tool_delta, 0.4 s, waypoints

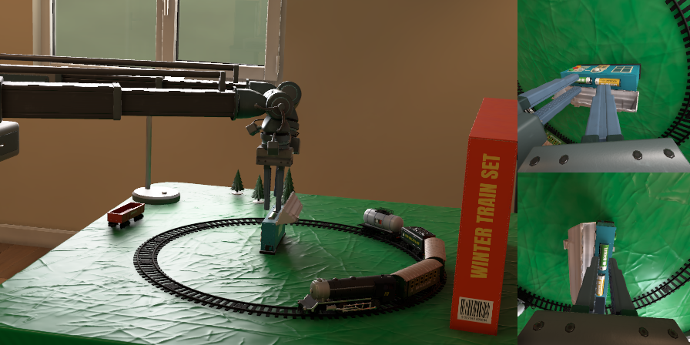R 57 501 1961, 1 100 1, -98 1 18, 15. L 69 485 2029, -6 93 -36, 16 36 92, 0. Camera 605, 1 21 98, 100 -5 0

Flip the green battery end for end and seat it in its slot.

R501499503500500500500 L500501502500500500501
